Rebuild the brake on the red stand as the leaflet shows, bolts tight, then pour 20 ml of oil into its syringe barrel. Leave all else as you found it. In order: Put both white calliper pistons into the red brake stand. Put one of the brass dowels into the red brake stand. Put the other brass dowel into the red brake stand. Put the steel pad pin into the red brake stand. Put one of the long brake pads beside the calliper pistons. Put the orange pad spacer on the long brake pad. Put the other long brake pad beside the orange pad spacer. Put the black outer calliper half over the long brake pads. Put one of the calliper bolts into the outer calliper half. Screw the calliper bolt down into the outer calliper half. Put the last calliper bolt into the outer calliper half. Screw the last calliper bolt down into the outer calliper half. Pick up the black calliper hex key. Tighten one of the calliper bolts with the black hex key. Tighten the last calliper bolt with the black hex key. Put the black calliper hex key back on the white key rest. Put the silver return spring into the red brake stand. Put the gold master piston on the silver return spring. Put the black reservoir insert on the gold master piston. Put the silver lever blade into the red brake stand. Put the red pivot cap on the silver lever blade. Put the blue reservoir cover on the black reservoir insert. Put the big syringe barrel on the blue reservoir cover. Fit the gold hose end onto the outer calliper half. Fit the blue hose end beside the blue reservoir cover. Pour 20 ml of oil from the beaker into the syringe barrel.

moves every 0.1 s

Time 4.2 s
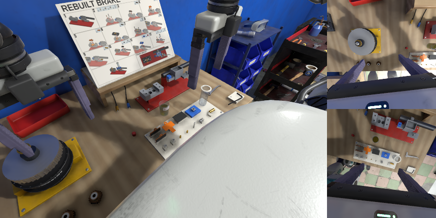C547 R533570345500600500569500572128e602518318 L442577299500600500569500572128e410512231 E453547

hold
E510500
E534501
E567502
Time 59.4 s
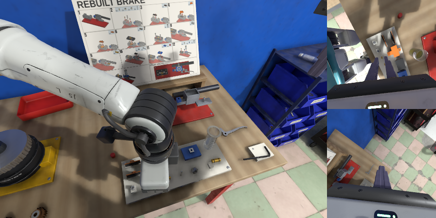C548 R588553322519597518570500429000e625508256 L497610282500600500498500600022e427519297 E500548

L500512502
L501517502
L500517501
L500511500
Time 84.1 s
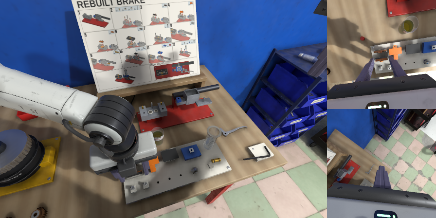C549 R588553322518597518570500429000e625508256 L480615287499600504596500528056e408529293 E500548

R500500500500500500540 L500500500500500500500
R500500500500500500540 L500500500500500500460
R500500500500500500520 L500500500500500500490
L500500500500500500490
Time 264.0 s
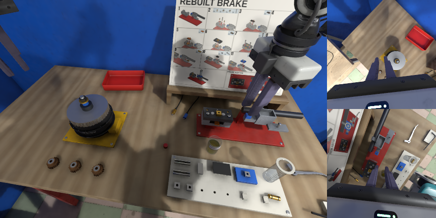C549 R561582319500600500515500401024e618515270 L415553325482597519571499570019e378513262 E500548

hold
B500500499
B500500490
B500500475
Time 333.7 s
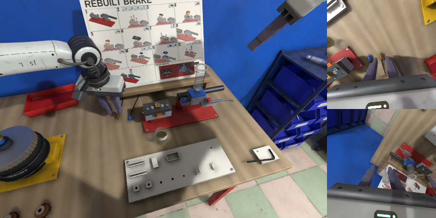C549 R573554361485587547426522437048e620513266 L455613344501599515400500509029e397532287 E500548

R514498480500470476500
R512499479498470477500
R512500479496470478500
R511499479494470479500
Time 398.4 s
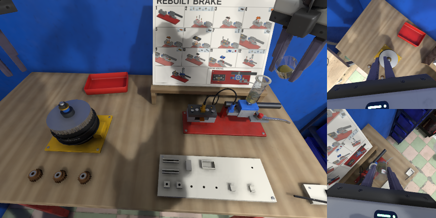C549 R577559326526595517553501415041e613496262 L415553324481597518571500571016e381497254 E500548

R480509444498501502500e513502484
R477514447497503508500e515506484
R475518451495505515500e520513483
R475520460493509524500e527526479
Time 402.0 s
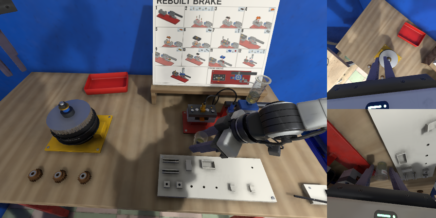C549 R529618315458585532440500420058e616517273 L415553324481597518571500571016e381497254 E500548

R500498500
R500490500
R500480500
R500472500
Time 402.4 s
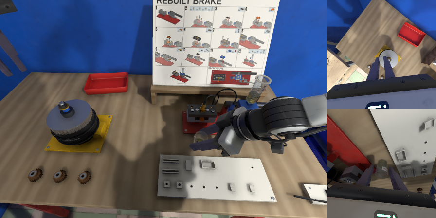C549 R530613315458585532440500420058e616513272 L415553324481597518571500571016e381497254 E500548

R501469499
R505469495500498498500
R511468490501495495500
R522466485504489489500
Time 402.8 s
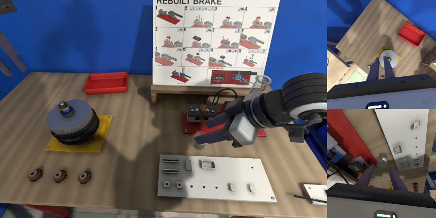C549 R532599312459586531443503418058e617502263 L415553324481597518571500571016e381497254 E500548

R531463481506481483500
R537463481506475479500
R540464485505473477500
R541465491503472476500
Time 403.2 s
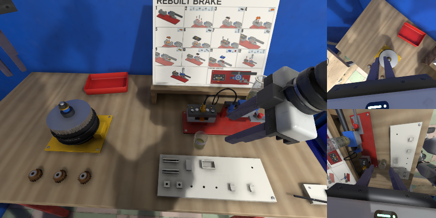C548 R547583305475593529477523405058e623497246 L415553324481597518571500571016e381497254 E500548

R543465498502471476500
R545466505500471477500
R545467511499471477500e497495498
R544469518497471477500
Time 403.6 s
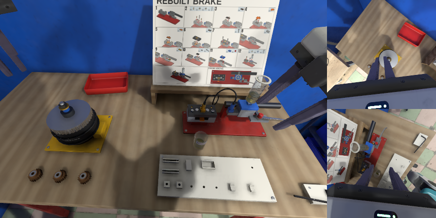C548 R563570305493597524522525406058e624496240 L415553324481597518571500571016e381497254 E500548

R543471524496471478500
R540473529495474480500
R537476532495478483500
R529481529497486489500
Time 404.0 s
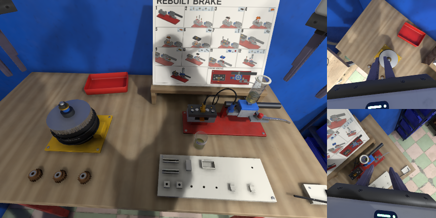C548 R581557315513597519563506422058e619491245 L415553324481597518571500571016e381497254 E500548

R520487523499494494500
R510494513
R503498504
hold
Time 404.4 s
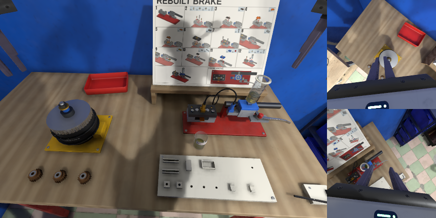C549 R588553323519597518570500429058e616489248 L415553324481597518571500571016e381497254 E500548

hold
hold
hold
hold
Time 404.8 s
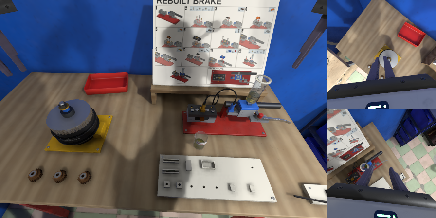C549 R588553323519596518570500428058e616489248 L415553324481597518571500571016e381497254 E500548

hold
hold
hold
hold
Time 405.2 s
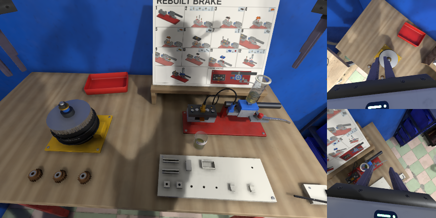C549 R588553323519596518570500428058e616489248 L415553324481597518571500571016e381497254 E500548

hold
hold
hold
hold
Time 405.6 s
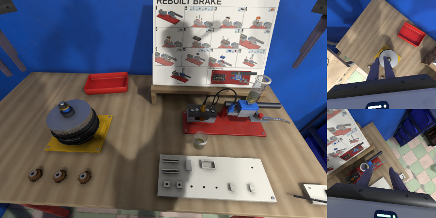C549 R588553323519596518570500428058e616489248 L415553324481597518571500571016e381497254 E500548

hold
hold
hold
hold
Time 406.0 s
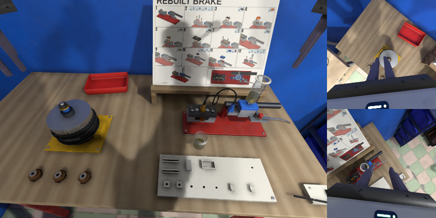C549 R588553323519596518570500428058e616489248 L415553324481597518571500571016e381497254 E500548

done
